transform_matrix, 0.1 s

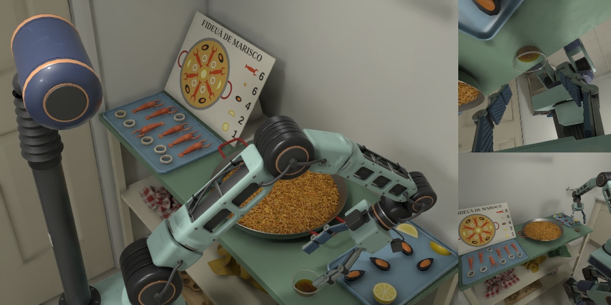R 394 -96 874, -61 35 -71, -50 -87 0, 94. Base. Camera -303 -703 1898, 47 63 -61, 80 -60 0
matrix: 0.619 -0.499 -0.607 0.394 -0.354 -0.867 0.352 -0.096 -0.701 -0.002 -0.713 0.874; gripper: 0.094
base: 0.000 0.000 0.000

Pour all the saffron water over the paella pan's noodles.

matrix: 0.619 -0.499 -0.607 0.388 -0.354 -0.867 0.351 -0.091 -0.701 -0.003 -0.713 0.852
